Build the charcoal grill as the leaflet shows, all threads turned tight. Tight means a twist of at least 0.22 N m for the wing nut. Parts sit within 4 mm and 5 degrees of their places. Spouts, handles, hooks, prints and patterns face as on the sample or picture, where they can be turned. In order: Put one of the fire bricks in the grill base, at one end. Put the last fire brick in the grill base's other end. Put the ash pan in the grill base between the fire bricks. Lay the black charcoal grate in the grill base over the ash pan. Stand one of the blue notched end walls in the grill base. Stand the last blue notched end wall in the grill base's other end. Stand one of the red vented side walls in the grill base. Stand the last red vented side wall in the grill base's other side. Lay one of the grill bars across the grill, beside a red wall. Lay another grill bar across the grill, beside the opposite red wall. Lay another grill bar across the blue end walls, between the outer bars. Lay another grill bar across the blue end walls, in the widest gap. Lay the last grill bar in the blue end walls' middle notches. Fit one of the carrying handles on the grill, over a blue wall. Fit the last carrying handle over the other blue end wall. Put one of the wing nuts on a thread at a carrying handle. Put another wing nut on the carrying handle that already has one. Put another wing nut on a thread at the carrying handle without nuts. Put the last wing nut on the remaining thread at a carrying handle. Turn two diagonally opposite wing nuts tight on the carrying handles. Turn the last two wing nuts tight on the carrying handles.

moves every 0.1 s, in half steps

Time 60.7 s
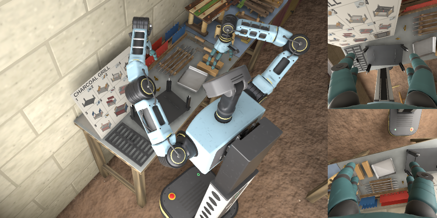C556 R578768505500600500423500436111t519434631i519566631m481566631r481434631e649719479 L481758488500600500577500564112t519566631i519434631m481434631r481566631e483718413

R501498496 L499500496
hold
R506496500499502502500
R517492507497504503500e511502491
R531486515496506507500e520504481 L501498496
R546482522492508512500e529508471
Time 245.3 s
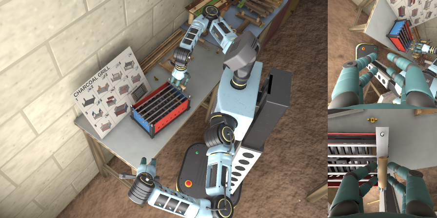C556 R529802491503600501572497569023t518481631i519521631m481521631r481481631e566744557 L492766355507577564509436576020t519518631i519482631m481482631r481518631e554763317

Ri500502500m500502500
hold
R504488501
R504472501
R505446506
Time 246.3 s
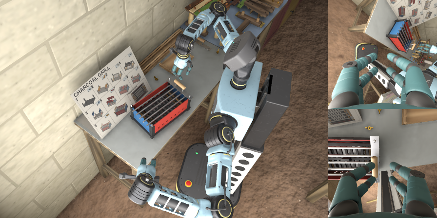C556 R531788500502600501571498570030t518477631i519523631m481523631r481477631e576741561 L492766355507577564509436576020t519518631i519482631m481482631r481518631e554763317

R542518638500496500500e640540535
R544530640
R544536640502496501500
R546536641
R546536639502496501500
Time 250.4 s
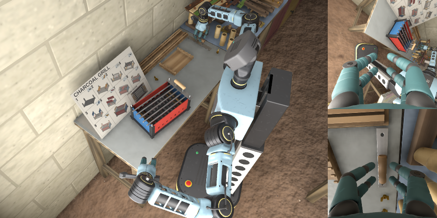C556 R568828612500600500564500577030t518477631i519523631m481523631r481477631e623757561 L492766356507577564509436576020t519518631i519482631m481482631r481518631e554762317

R502522499
R502512499
hold
hold
hold
Rt500505500i500494500m500495500r500505500
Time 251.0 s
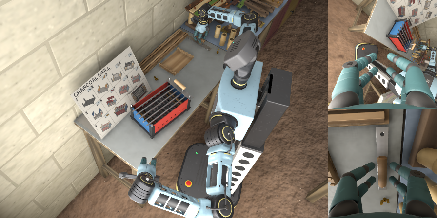C556 R568830612500600501564500577029t518477631i519523631m481523631r481477631e623757561 L492766356507577564509436576020t519518631i519482631m481482631r481518631e554762317

Rt500511500i500488500m500489500r500511500
Rr500511500
Rt500506498i500488496m500489496r500511497
Rt500516492i500473485m500474486r500525487
Rt500526485i500460472m500461473r500538474
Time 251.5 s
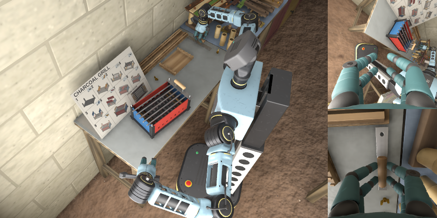C556 R568831612500600501564500577014t518485630i519515631m481515630r481485631e623757561 L492766356507577564509436576020t519518631i519482631m481482631r481518631e554762317

R501496498t500527484i500460471m500461472r500539472
R501484498t500527484i500460471m500461472r500539472
R499470496i500460470m500461471r500539471
R488446484500502500500
R472428467
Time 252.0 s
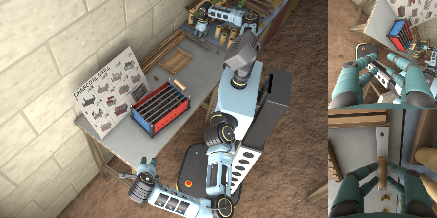C556 R567826611500600501565500576013t518486630i519515631m481515630r481486630e623756561 L492766356507577564509436576020t519518631i519482631m481482631r481518631e554762317

R451424441
R430432419500502500500
R414442403
R406452395498502499500
R403458390498502499500
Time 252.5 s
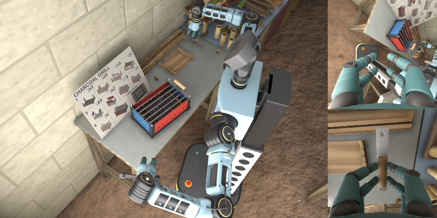C556 R553814595500600501565499576013t518486630i519515631m481515630r481486630e622755561 L492766356507577564509436576020t519518631i519482631m481482631r481518631e554762317

R402462387498504499500
R402462387
R402462387
R404462388499502502500
R404462388499502502500e419482513 Le501500498
